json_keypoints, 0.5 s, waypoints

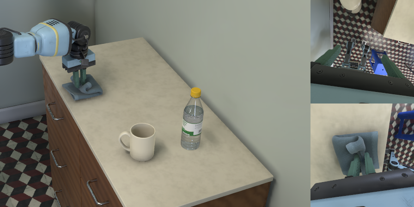R 447 -472 37, 1 0 -100, -98 -18 -1, 14. L 366 -1 277, 0 0 -100, 0 -100 0, 110. Camera -37 -2034 1068, 38 73 -56, 90 -43 5
{"right": {"points": [446.2, -471.9, 156.9, 464.1, -468.4, 37.1, 430.6, -474.6, 36.8]}, "left": {"points": [365.6, -1.0, 396.6, 365.6, -66.0, 276.6, 365.6, 64.0, 276.6]}}

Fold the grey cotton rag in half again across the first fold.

{"right": {"points": [430.5, -473.4, 159.7, 458.5, -468.1, 40.0, 404.4, -478.0, 39.5]}}
